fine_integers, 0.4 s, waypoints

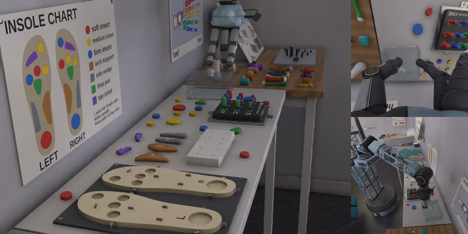R 898 -360 924, -2 5 -100, -37 93 5, 34, tips 0 -30 176, 30 123 159, 0 27 178, -30 123 158. Base. Camera 129 814 1210, 61 -72 -32, -77 -64 -3
89787,-36014,92406,5883,-30713,-780,3356,0,-2991,17556,3034,12293,15865,0,2695,17778,-3034,12317,15843,0,0,0

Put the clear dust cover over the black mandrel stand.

89906,-35980,92212,5878,-30673,-797,3347,0,-2980,17564,3034,12530,15632,0,2623,17764,-3034,12526,15635,6517,0,0
